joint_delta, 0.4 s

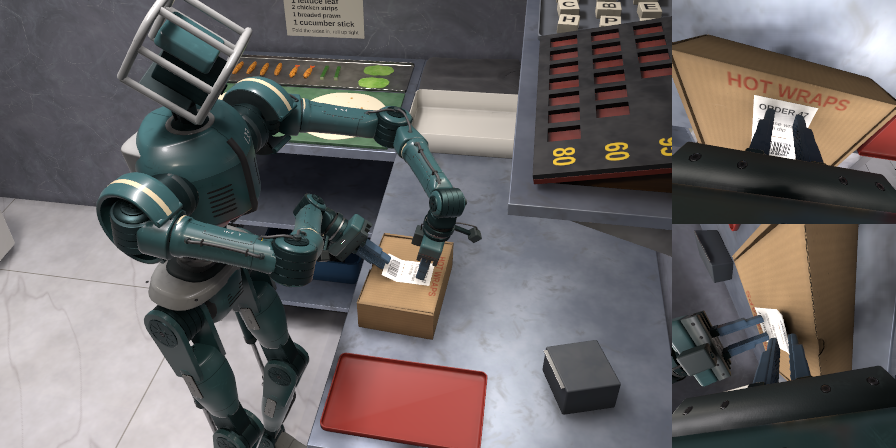R joints 80 -14 -113 101 -155 92 24, 384 155 983, 79 17 -59, -58 -13 -81, 13. L joints 74 34 -82 81 89 -95 58, 476 175 972, -24 -5 -97, 20 -98 0, 25. Torso joints 492. Base. Camera 958 -998 2128, -40 67 -62, 88 47 -6

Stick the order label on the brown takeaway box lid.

R587564495655549534564500 L503518504548507493531501 T501 B500500500
